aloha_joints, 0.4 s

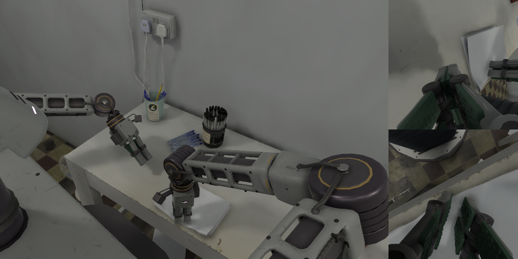R joints 105 15 -119 111 -85 62 -50, 408 36 22, 0 -1 -100, 62 78 0, 16. L joints 28 82 -44 114 -57 56 -163, 468 268 70, 7 -73 -68, 7 -68 73, 0. Torso joints 312. Camera 30 -288 770, 61 47 -63, 63 -77 4
[0.491, 1.438, -0.768, 1.993, -1.000, 0.981, -2.838, 0.00, 1.831, 0.259, -2.073, 1.943, -1.484, 1.088, -0.869, 0.15, 0.312]

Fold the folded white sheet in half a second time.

[0.491, 1.437, -0.768, 1.991, -1.000, 0.982, -2.838, 0.00, 1.820, 0.253, -2.085, 1.941, -1.506, 1.074, -0.859, 0.15, 0.312]
